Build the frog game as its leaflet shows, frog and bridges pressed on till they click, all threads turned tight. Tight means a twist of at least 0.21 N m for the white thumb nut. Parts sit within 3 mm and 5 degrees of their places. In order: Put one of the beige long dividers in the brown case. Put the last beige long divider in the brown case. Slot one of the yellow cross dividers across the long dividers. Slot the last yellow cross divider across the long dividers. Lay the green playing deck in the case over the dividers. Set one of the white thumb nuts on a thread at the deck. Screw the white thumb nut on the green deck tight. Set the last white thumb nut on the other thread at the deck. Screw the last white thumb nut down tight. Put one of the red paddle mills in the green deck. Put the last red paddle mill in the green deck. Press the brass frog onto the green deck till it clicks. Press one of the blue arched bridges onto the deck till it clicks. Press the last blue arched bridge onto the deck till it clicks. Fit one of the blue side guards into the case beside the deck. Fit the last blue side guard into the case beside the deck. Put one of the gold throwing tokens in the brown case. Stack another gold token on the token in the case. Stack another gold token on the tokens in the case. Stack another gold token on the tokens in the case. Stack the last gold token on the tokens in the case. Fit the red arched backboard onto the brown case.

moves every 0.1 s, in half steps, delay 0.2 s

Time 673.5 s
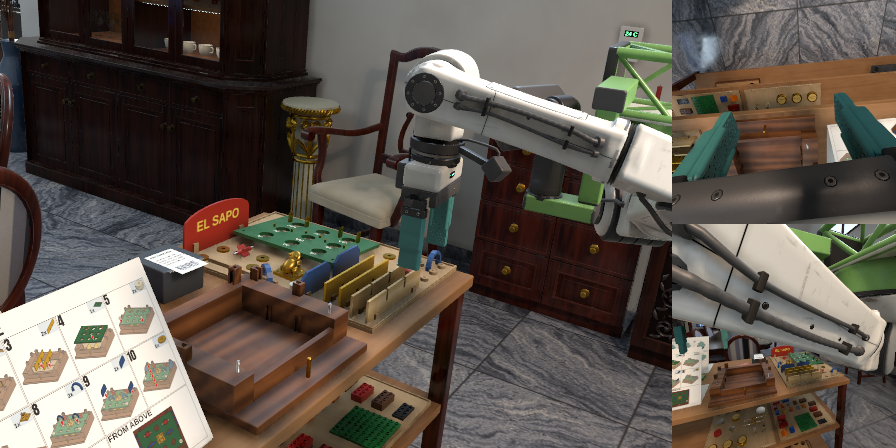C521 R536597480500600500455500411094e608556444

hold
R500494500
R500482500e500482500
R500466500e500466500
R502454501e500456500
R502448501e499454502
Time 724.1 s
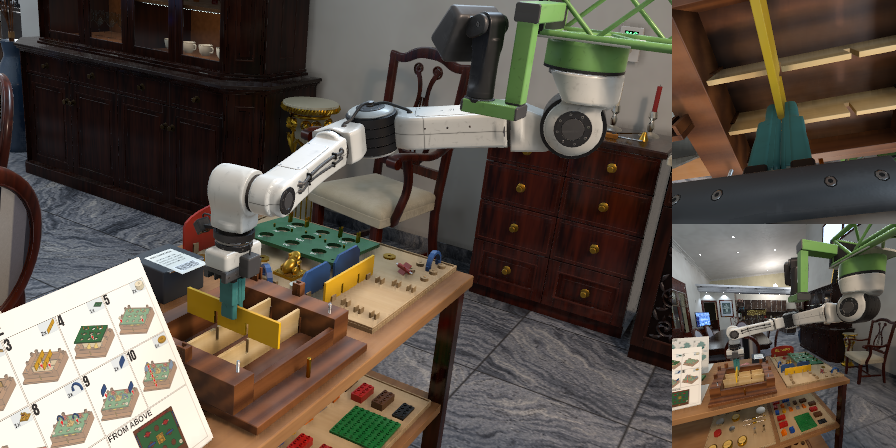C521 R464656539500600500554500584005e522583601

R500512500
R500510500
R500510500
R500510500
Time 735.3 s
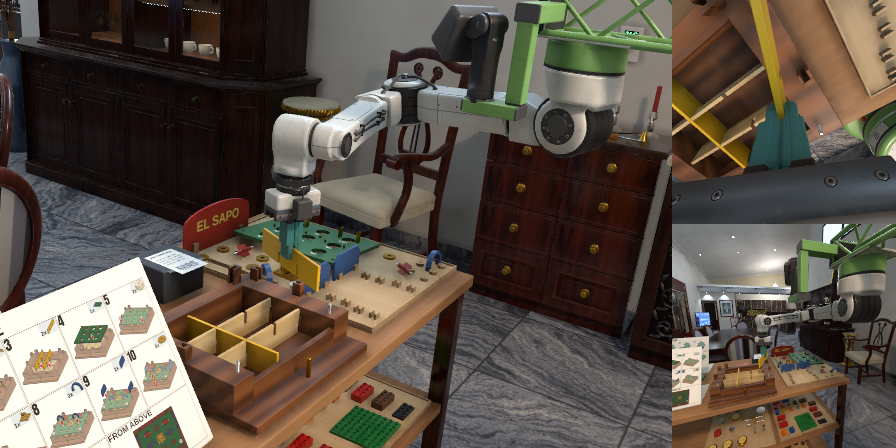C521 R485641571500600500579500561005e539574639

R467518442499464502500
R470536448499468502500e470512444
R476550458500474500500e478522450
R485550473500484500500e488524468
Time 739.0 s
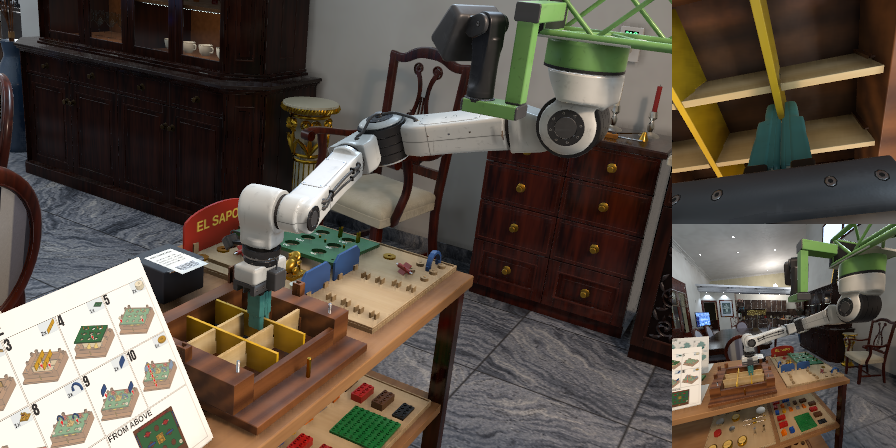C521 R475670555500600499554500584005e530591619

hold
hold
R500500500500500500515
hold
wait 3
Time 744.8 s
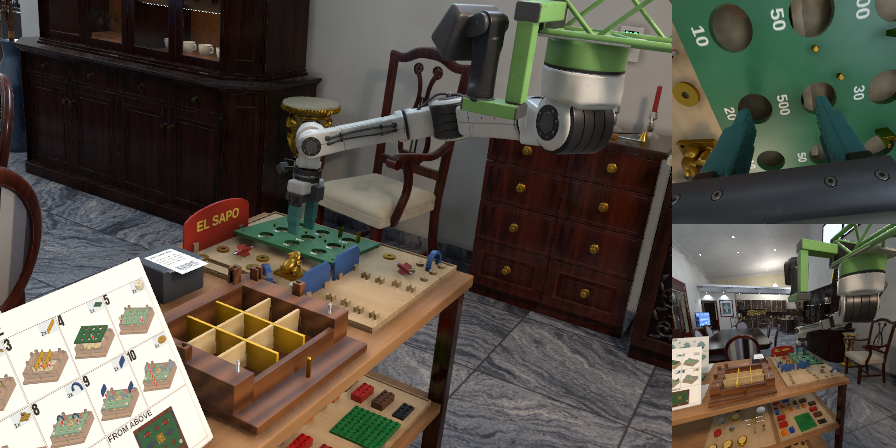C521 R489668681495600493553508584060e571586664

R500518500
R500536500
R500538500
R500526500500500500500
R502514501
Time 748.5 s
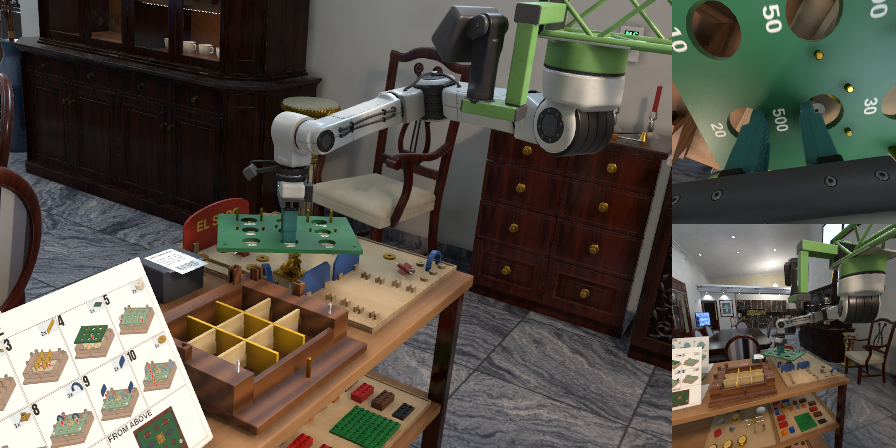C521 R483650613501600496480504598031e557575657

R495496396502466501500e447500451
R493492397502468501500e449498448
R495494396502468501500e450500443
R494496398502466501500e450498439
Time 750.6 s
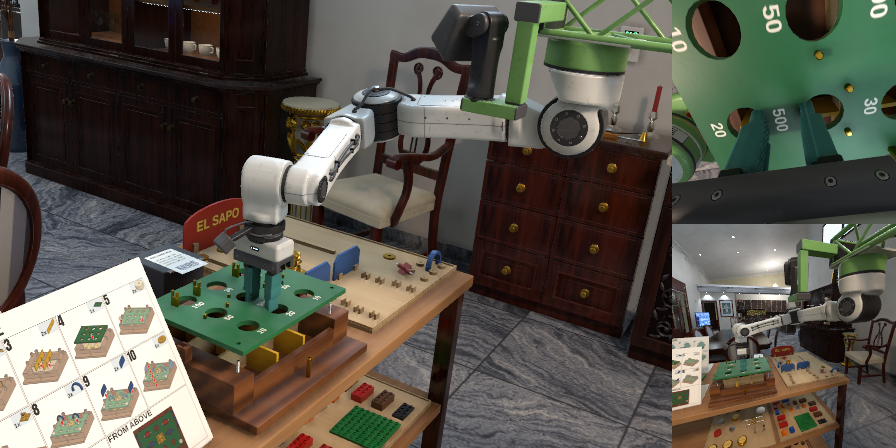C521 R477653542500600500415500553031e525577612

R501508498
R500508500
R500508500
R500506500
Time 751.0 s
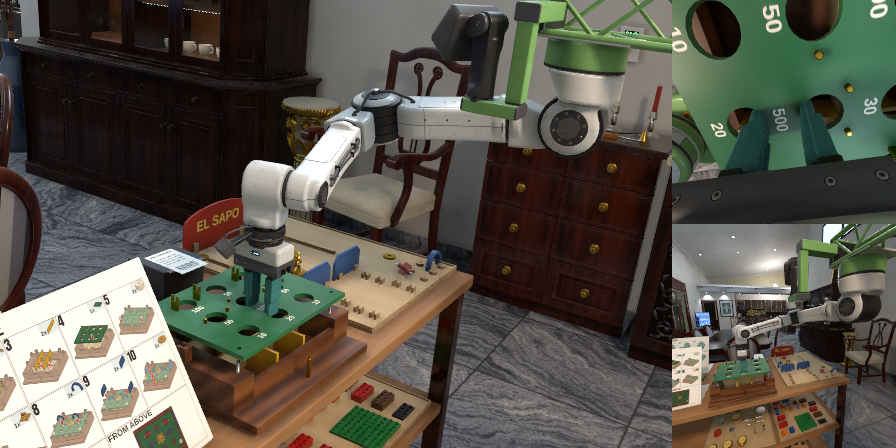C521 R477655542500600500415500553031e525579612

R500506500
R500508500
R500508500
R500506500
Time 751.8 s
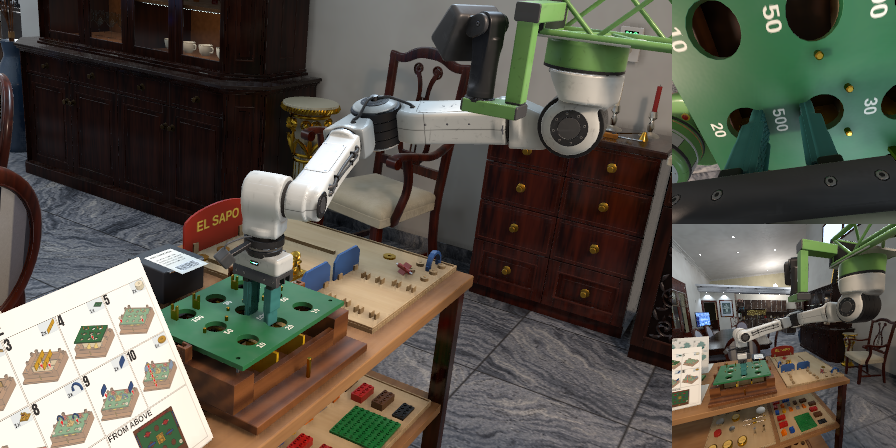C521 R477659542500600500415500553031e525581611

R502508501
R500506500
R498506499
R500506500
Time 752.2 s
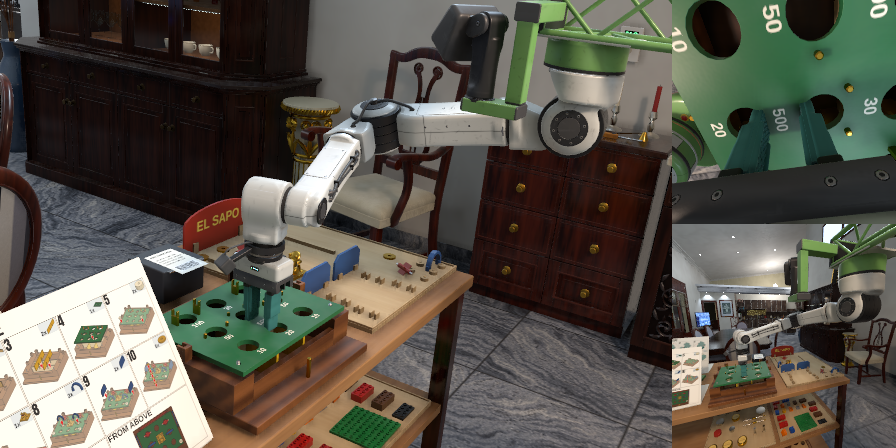C521 R477662542500600500415500553031e525583611

Re500498500
hold
hold
hold
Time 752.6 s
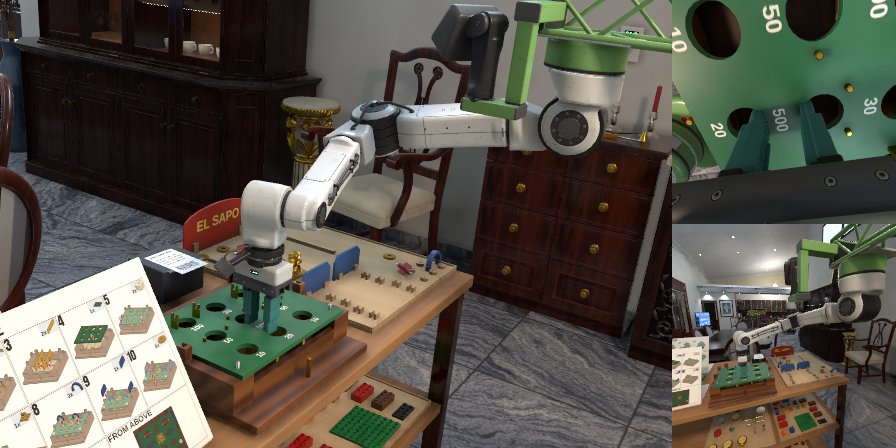C521 R477663542500600500415500553031e525583611

R500502500500500500520
hold
hold
hold
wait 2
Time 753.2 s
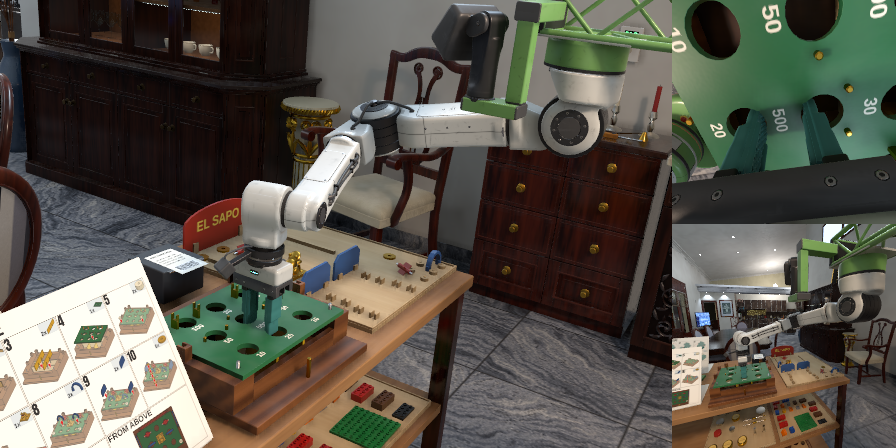C521 R477663542500600500415500553046e525583611

hold
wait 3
R501472503500502500500
R499446509500504500486
R494440531500514500500e504460530
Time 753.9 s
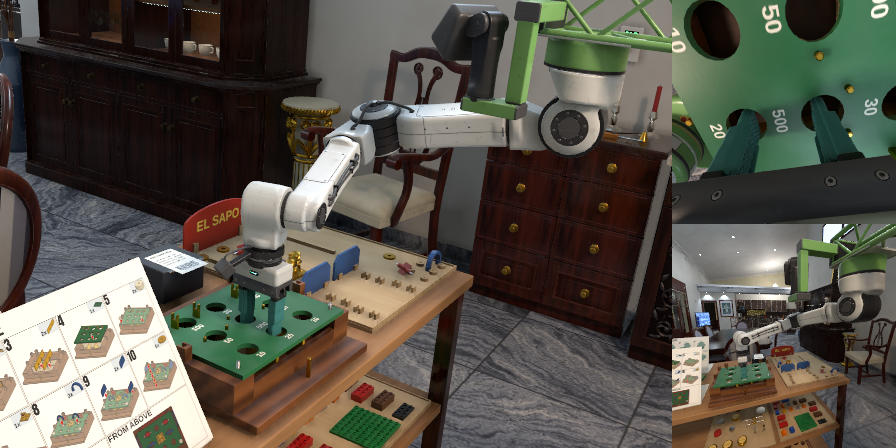C521 R477661542500600500416500554051e525582611

R490450554500526500500
R488460569500532500500
R489472575500536500500
R491484576501538498500
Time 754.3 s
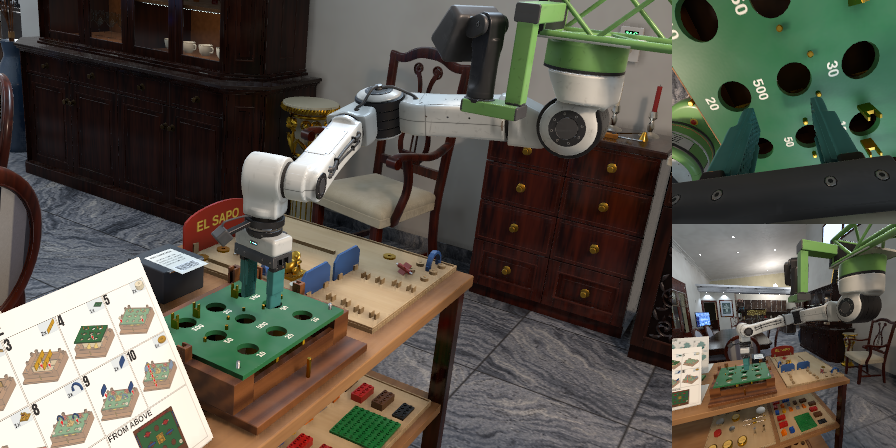C521 R476650553499600500426500567046e528576620

R496490576501536498500e523490548
R500494576500536500500e525492549
R502496577500536500500e530496552
R505498576500538500500e531498550
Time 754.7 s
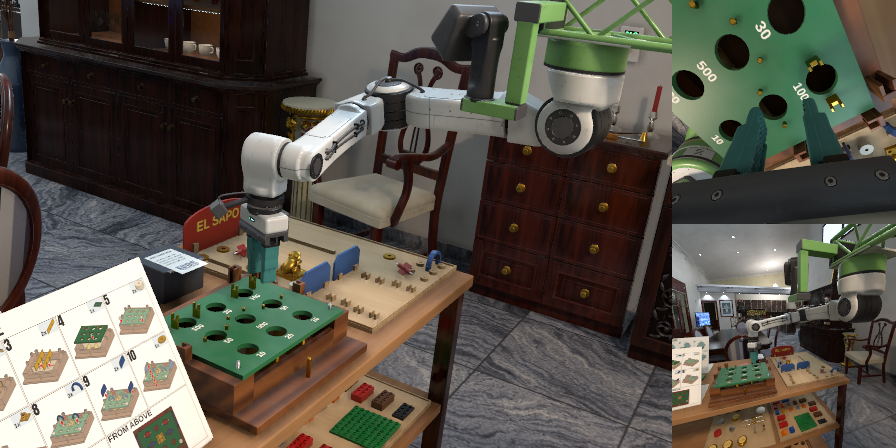C521 R475648569500600500447500585037e533574631

R508498574500538500500e534500549
R511502573500536500500e535498548
R513504574500536500500
R517506574500536500500
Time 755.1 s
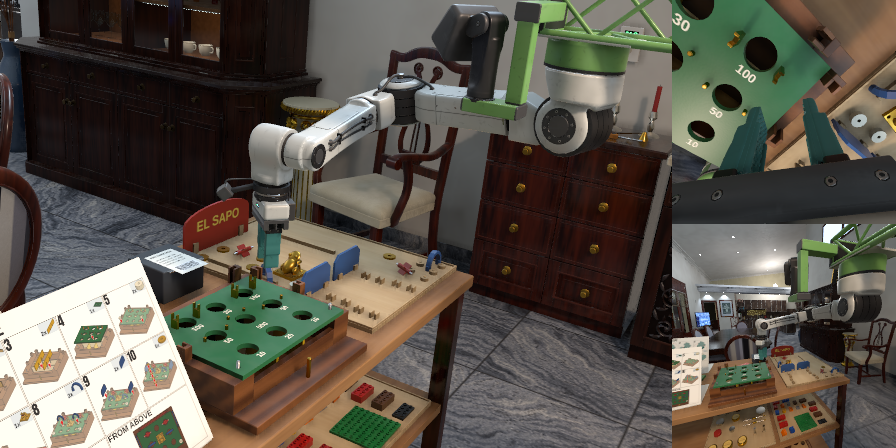C521 R477648586500600500473500596037e541574641

R522510575500536500500
R525518572501538498500
R526526571501538498500e543512538
R529542570500536500500e545518538
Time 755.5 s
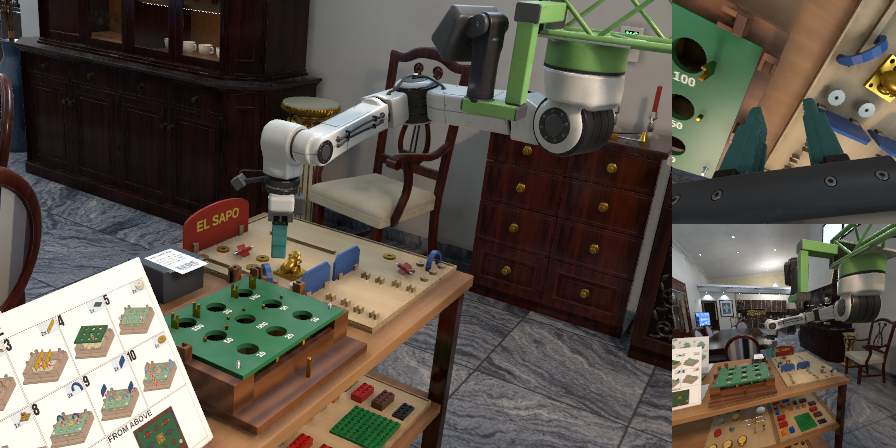C521 R482650602500600500500500600037e550576651

R530554568500534500500e546530533
R526568554500526500500e537536524
R519572536500518500500e526542510
R512564519500510500500e513540501
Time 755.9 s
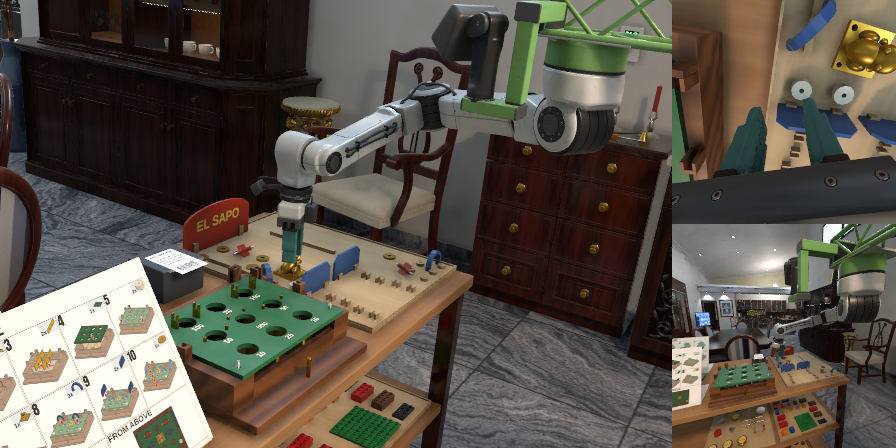C521 R488662615500600500525500597037e560581658

R505546507502504501500e505528496
R502526501e499512497
Re498502499
hold
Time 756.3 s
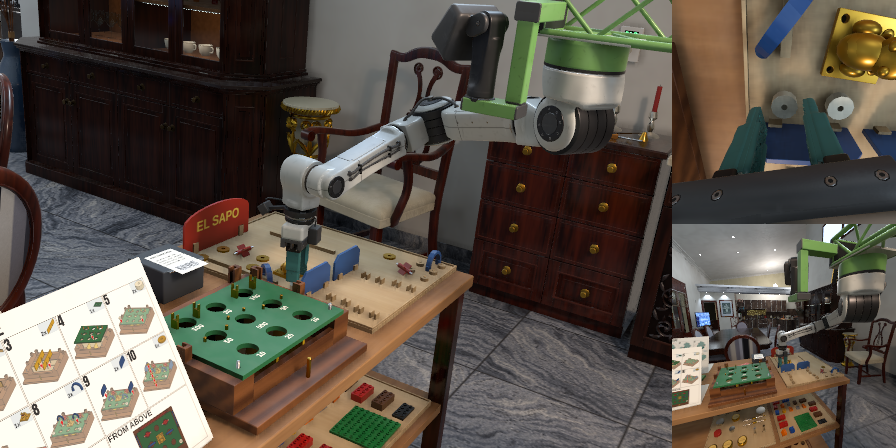C521 R489672618500600500529500596037e561587657

hold
R500514500
R502528501
R502528501
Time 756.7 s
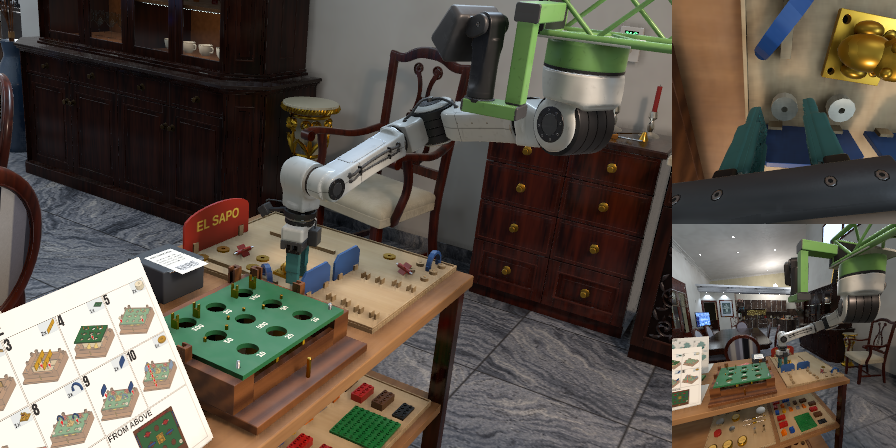C521 R489673618500600500529500596037e561588657

R500518500
R500510500
R500504500
hold
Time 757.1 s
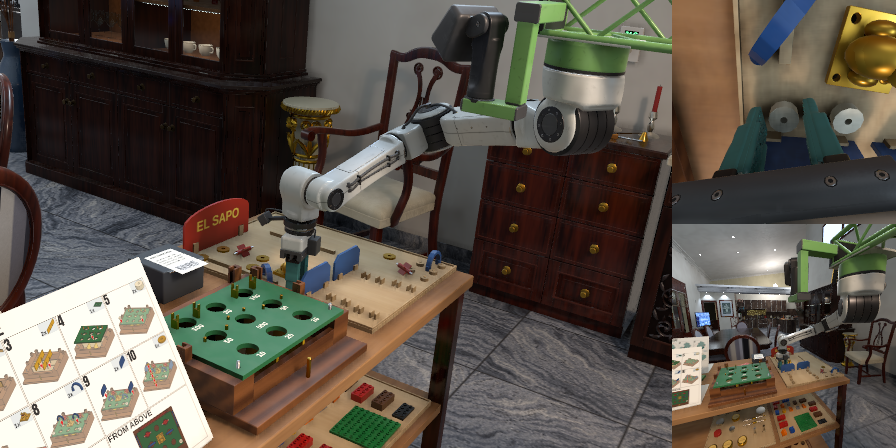C521 R489678618500600500529500596037e561591656

R500498500500502500475
hold
hold
hold
hold
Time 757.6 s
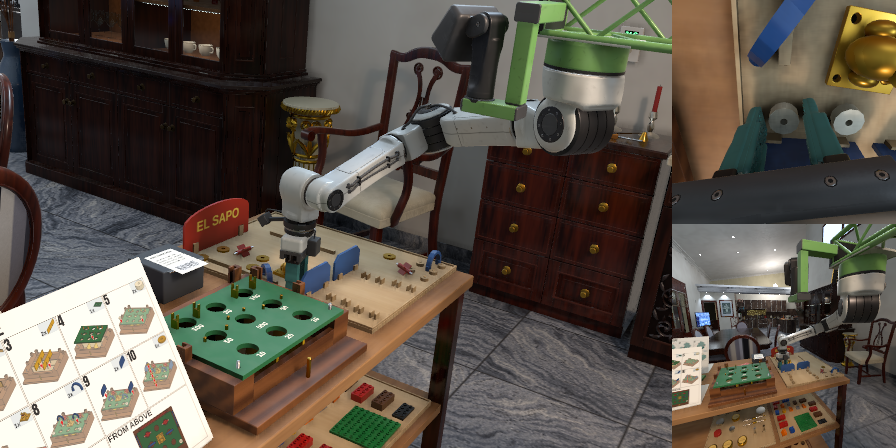C521 R489678618500600500530500595031e561591656

hold
hold
hold
R500472500
R499442497
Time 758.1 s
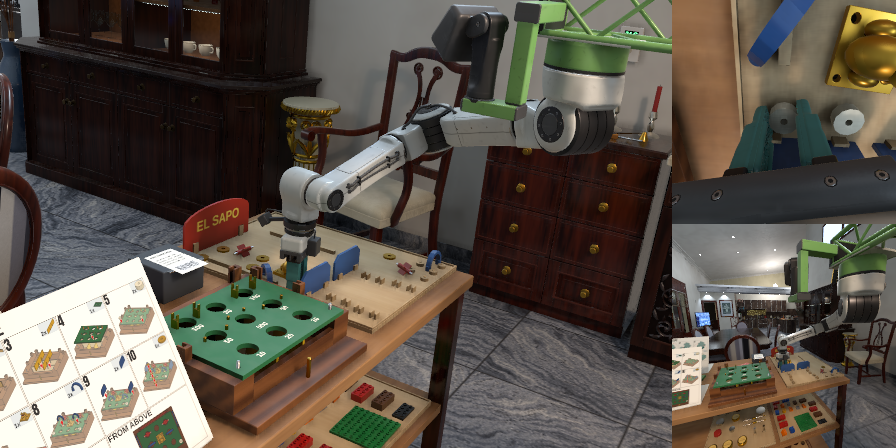C521 R489678618500600500530500595026e561591656

R500418493500498500500
R499408481e493444508
R496406463500494500500e482440499
R493418440500492500500
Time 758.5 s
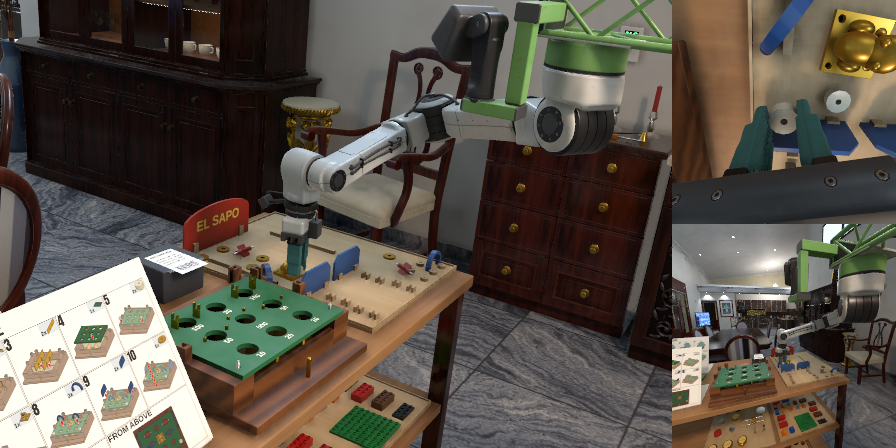C521 R489662616500600500529500596026e561582659

R489444418499490497500
R486466404499486497500
R485486397500486500500
R486498395500486500500e442500441
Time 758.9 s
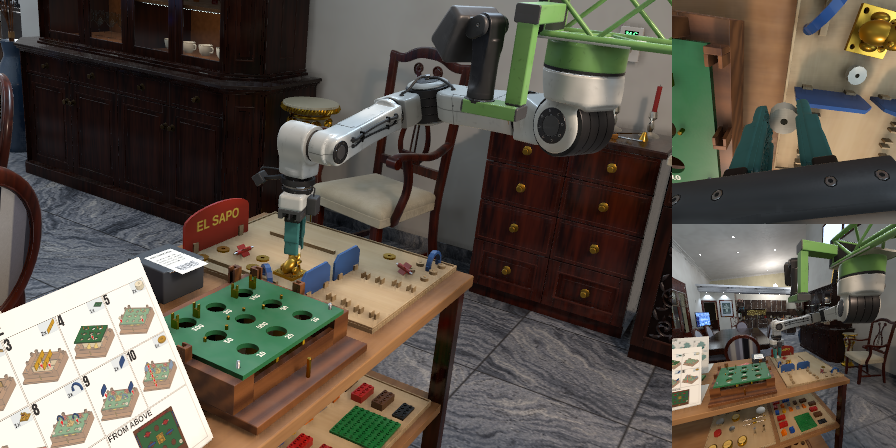C521 R486649600500600500521500598026e552576653

R487502394500486500500e444500438
R486502393499486502500e447502435
R487502394499486502500
R486500395500486500500
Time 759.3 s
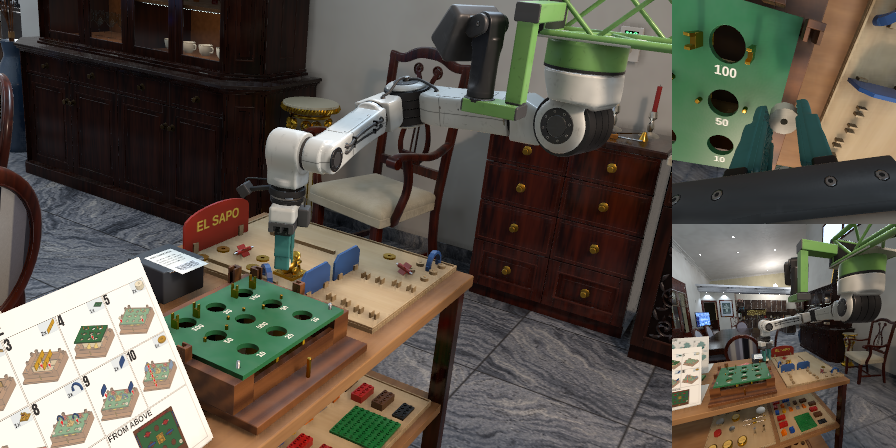C521 R483649577500600500511500599026e540576640

R486500395500486500500
R486500393499486502500e457504415
R486502393499486502500e459500410
R486502395500486500500
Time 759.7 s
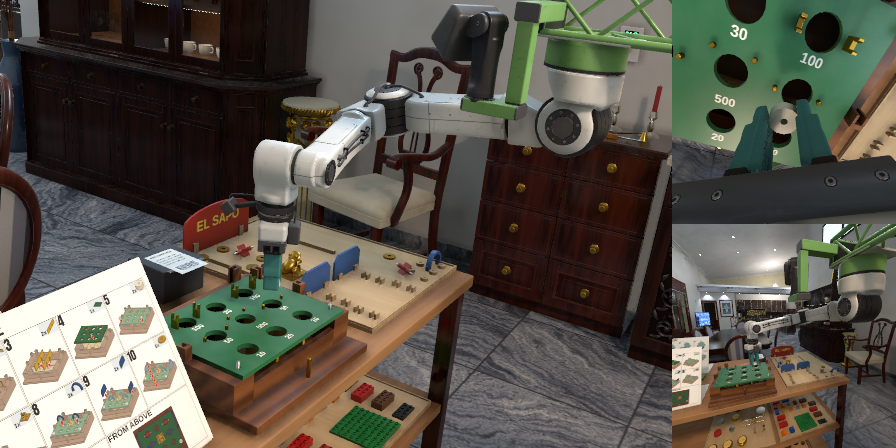C521 R479650554500600500500500600026e529577623

R486500395500486500500
R487500394499486502500
R487500394499486502500e482504399
R486500395499486502500e487496398
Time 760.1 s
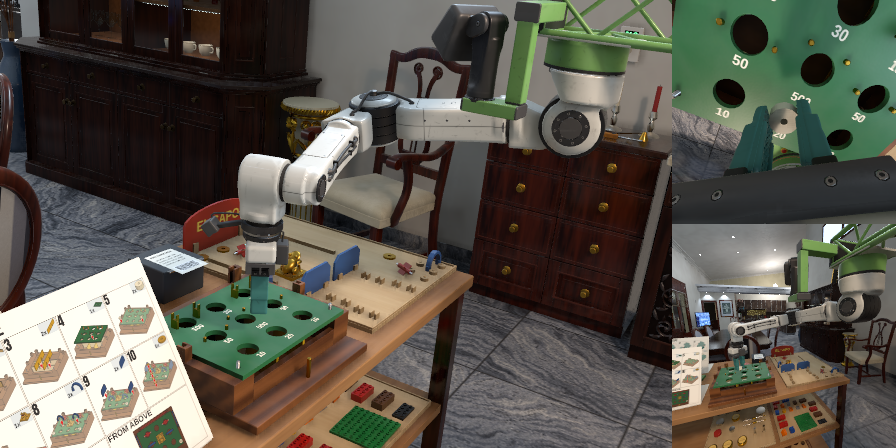C521 R476650531500600500490500599026e522579602

R487500402499486502500
R489504415500488500500
R492516442500492500500
R495524469
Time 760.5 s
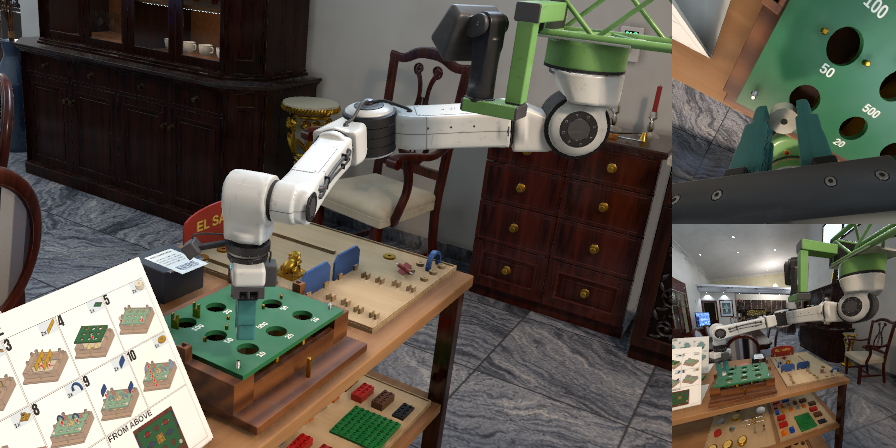C521 R472651510500600500480500598025e520579580

R499518490499498502500
hold
R500500500
hold
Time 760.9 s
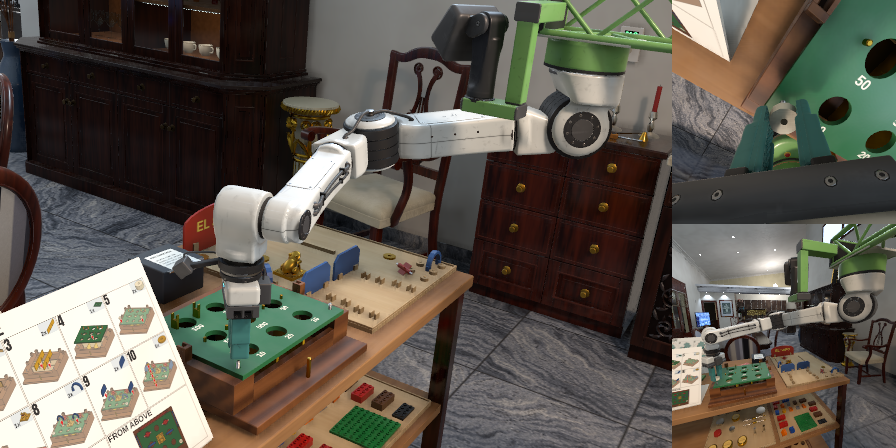C521 R472654506500600500477500597025e521581575

hold
R500502500
R500508500
R500510500
R500510500
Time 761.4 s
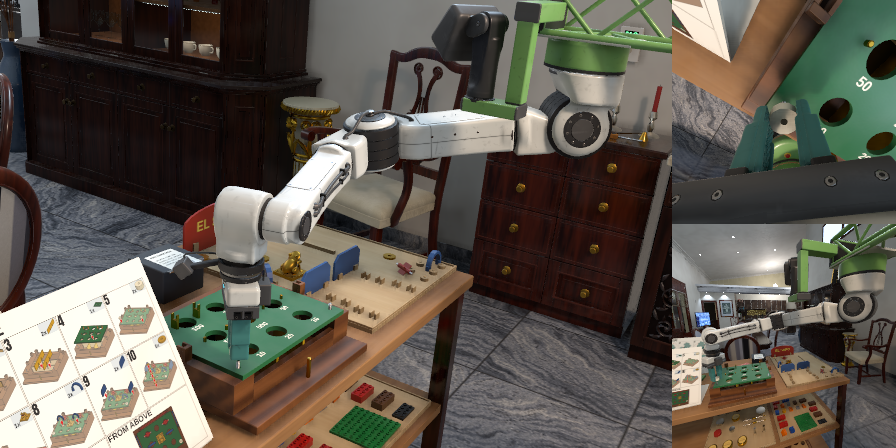C521 R471655506500600500478500597025e521582575

R500510500
R500512500
R500512500
R500510500
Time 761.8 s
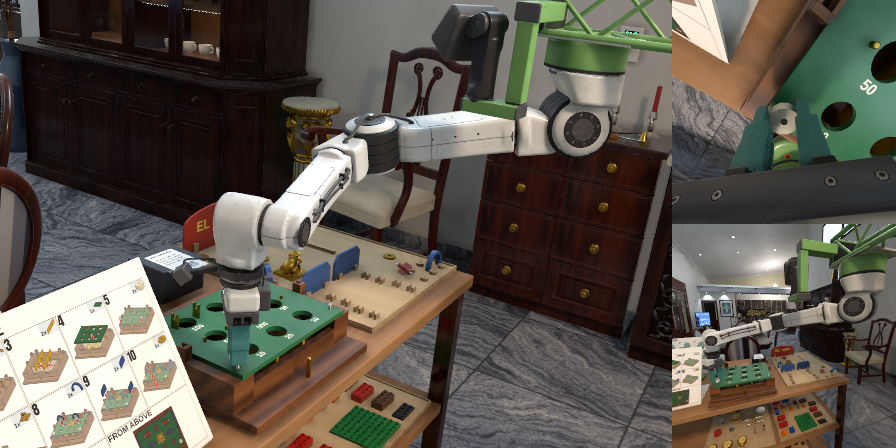C521 R471658506500600500477500597025e521583575

hold
hold
R500500500
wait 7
R500502500500546500504
R500504500500592500500
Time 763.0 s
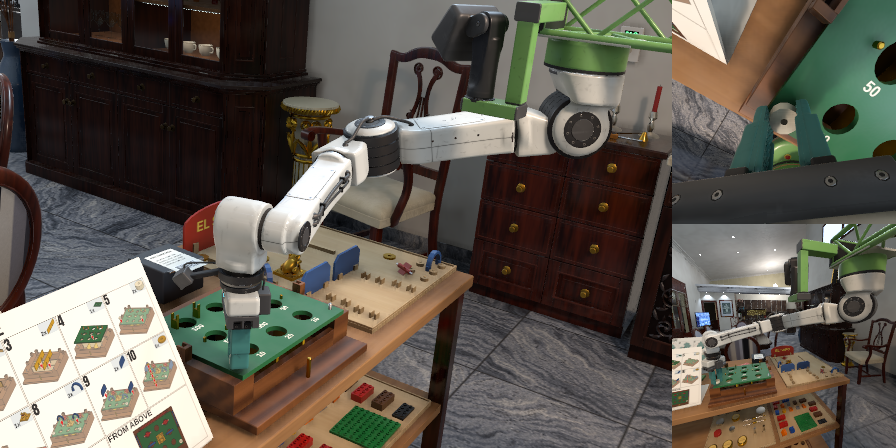C521 R472658506500600500478500597025e521584575

R500504500500610500500e501508498
R500504500500612500500
R500504500500612500500
R500504500499612502500e500508500
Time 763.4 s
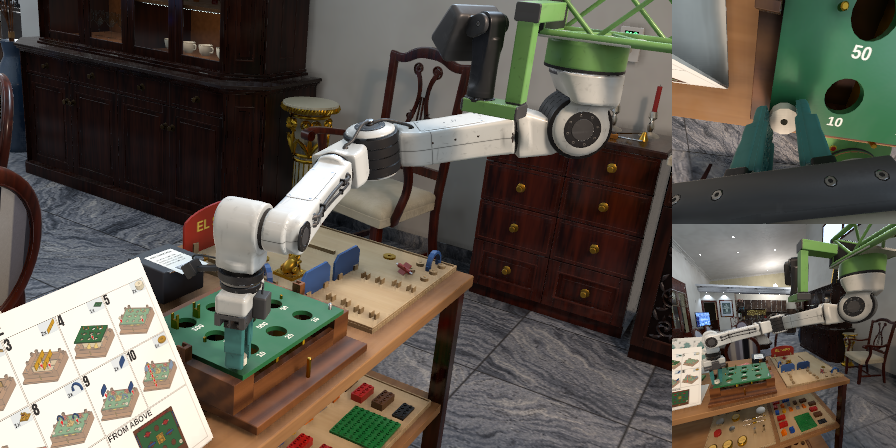C521 R472659506500600500540500592025e521586575

R500504500502612501500
R500504500500612500500
R498504499499612502500e501510498
R498504499499612502500
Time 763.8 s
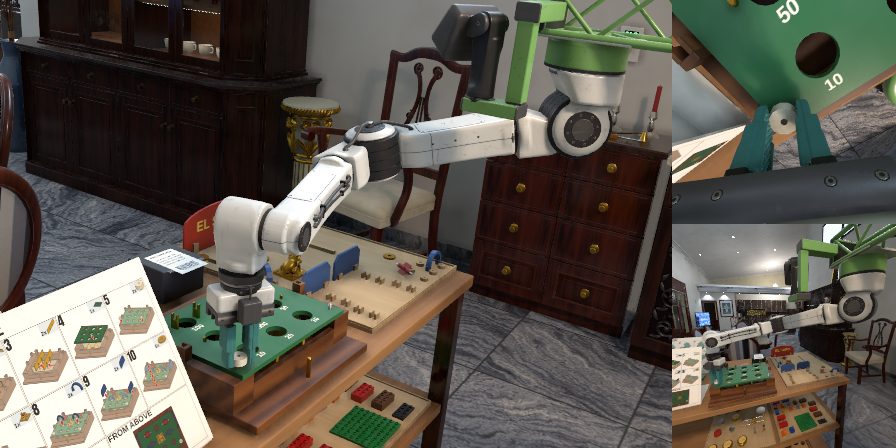C521 R472659506500600501595500532025e522588575

R498502499499612502500
R498502499499612502500
R498502499499612502500e503512499
R498502499499612502500
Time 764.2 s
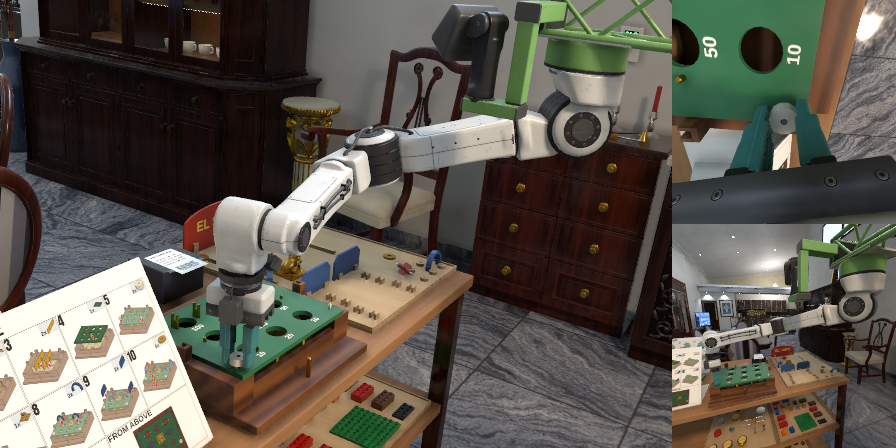C521 R472659506500600501588500452025e523591575

R498502499499612502500
R498502499499612502500e503512499
R497502501501612503500
R497502501501612503500
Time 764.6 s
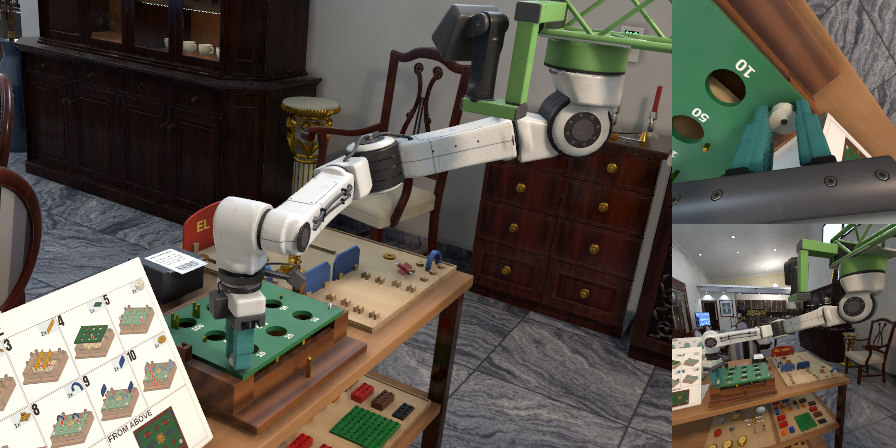C521 R472659506500600500524500403025e523593574

R497502501499612502500e505520496
R497502501499612502500
R497502501501612503500e506516494
R497502501501612503500
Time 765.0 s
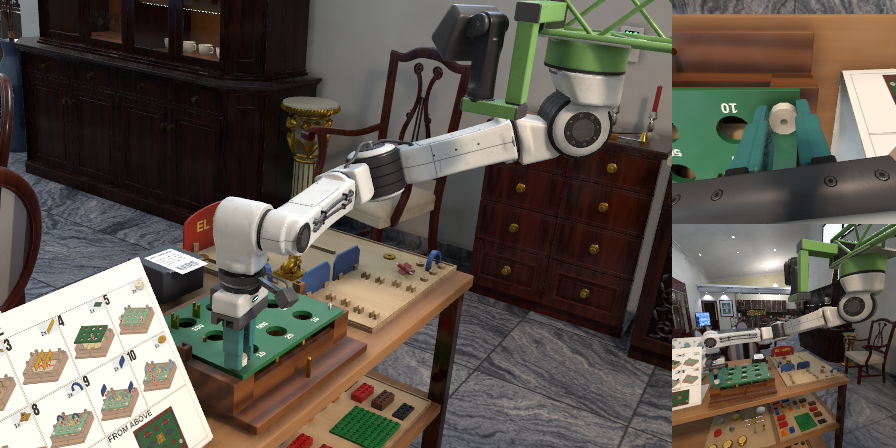C521 R472659506500600500445500417025e525597574

R497502501499612502500
R497502501500604500510e506516494
R497502501500566500509
R499502502501526503500
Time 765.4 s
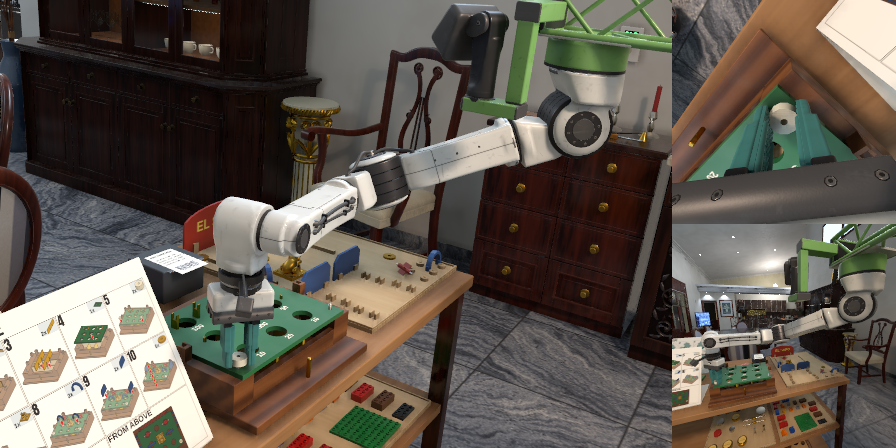C521 R472659506500600500401500484025e526601572

hold
R500500500500500500500
R500500500
R501502498500492500500
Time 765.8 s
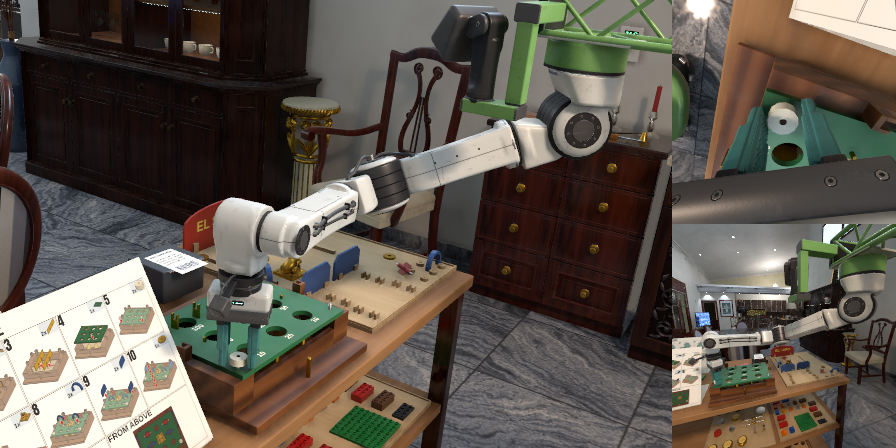C521 R472659506499600501400499504034e526601572

R500502500500456500500
R500500500500418500500e494484506
R502498501500400500500
R500498500500396500500
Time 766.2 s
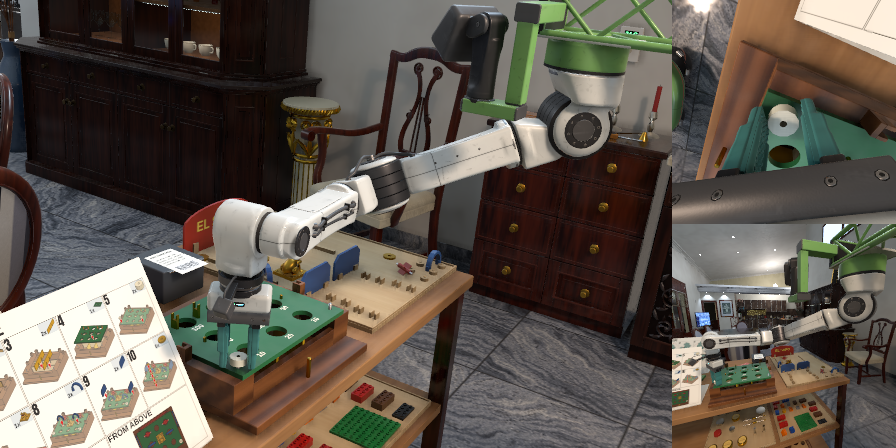C521 R471660506500600500402500482034e526600573

R500500500501394498500e494482503
R500498500501394498500
R502498501500396500500
R500498500500396500500e495482504
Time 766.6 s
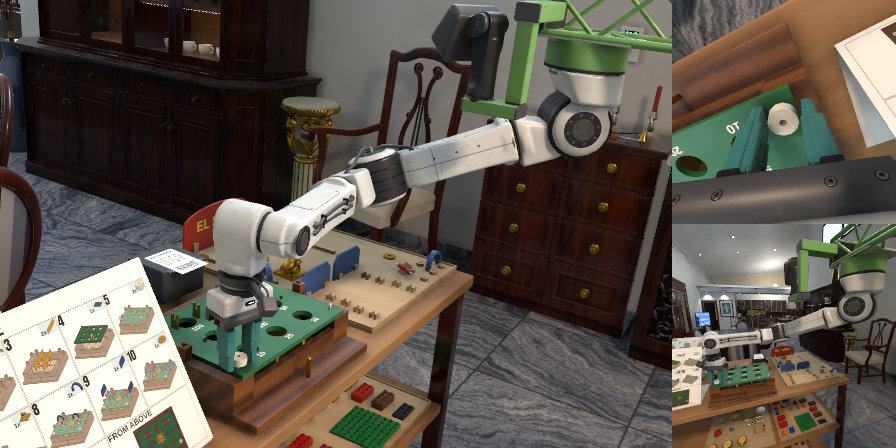C521 R471660506500600501443500418034e524596573

R500500500500396500500
R500500500501396498500
R502500501501394498500e495484501
R500498500500394500500
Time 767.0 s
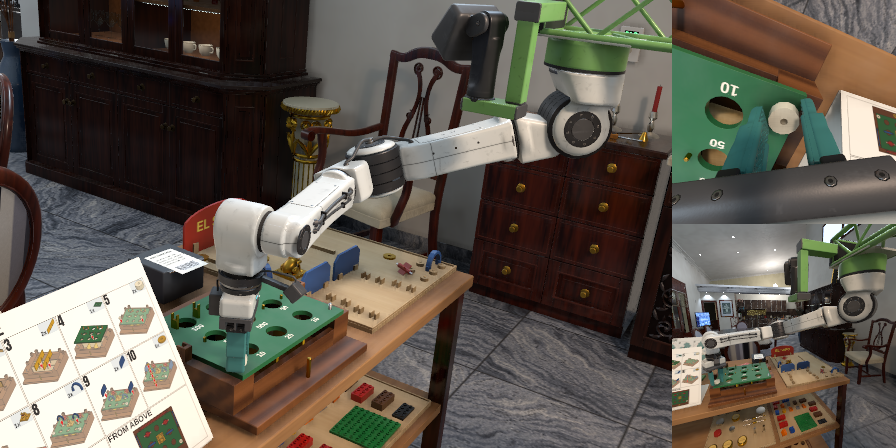C521 R472660506500600500518500402034e523593574

R500500500500396500500
R500500500500396500500e496486500
R500498500500396500500
R500498500500396500500
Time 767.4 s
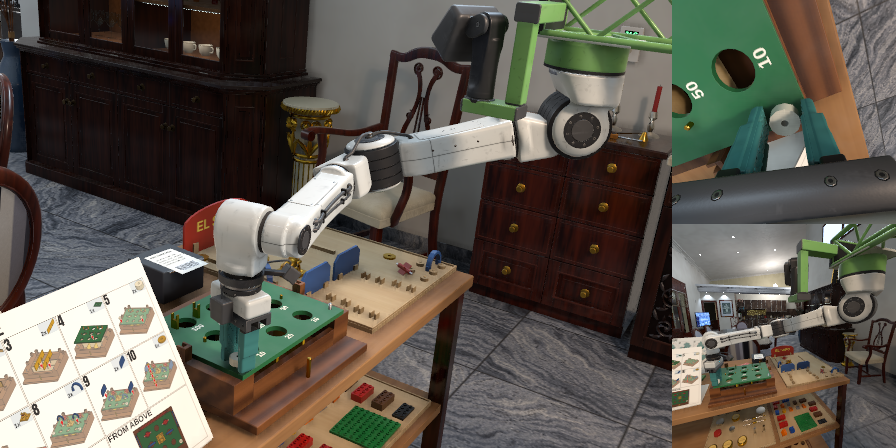C521 R472660506500600500582501443034e522590575

R502500501501394498500e498490499
R500500500501394498500
R500498500500396500500e497486498
R503500499500396500500
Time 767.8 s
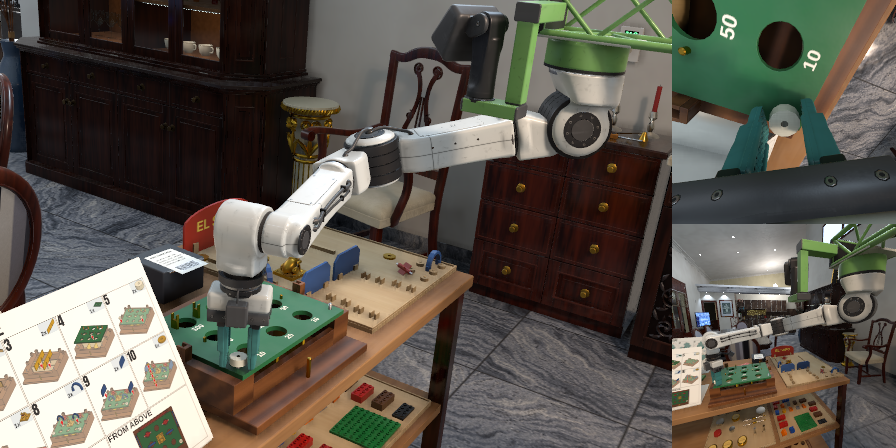C521 R472660506500600500598500518034e522588574

R500498500500396500500
R500498500500396500500e497490501
R500498500500394500500
R500500500500394500500
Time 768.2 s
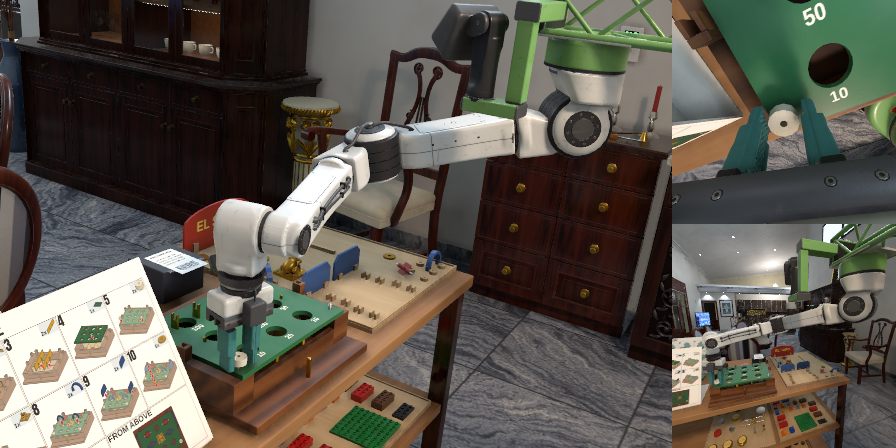C521 R472660506500600500557500582034e522586574

R500500500500396500500e498492499
R500500500500396500500
R500498500500396500500
R500500500500402500500e499492502
